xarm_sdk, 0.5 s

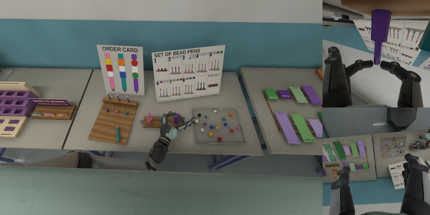R 392 -502 536, 0 0 -100, 0 100 0, 126, tips 0 -75 145, 23 74 147, 0 74 147, -23 74 147. L 481 -75 106, 90 -43 2, 43 90 1, 14, tips 0 18 129, 23 -90 139, 0 -14 130, -23 -84 142. Base. Head 2 59. Camera 121 0 763, 52 2 -85, 4 -100 0
right.set_servo_cartesian([392.1, -501.9, 535.8, 179.9, -0.1, 180.0])
right.set_gripper_position(850)
right.move_thumb(0.0, -75.3, 145.1)
right.move_index(23.0, 73.6, 146.7)
right.move_middle(0.0, 73.6, 146.7)
right.move_ring(-23.0, 73.6, 146.7)
left.set_servo_cartesian([481.2, -74.6, 105.8, 20.4, 89.0, -5.0])
left.set_gripper_position(96)
left.move_thumb(0.0, 17.9, 128.8)
left.move_index(23.0, -90.5, 139.0)
left.move_middle(0.0, -14.0, 130.4)
left.move_ring(-23.0, -84.5, 141.7)
base.move(0.0, 0.0, 0.0)
head.move(2.0, 58.6)

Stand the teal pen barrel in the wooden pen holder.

right.set_servo_cartesian([392.1, -502.0, 535.7, 179.9, -0.1, 180.0])
left.set_servo_cartesian([481.2, -74.6, 105.7, 20.5, 89.0, -4.8])
left.set_gripper_position(163)
left.move_thumb(0.0, 21.9, 128.8)
left.move_index(23.0, -102.3, 128.9)
left.move_middle(0.0, -20.2, 130.5)
left.move_ring(-23.0, -101.3, 129.7)
base.move(-0.2, -0.1, 0.0)
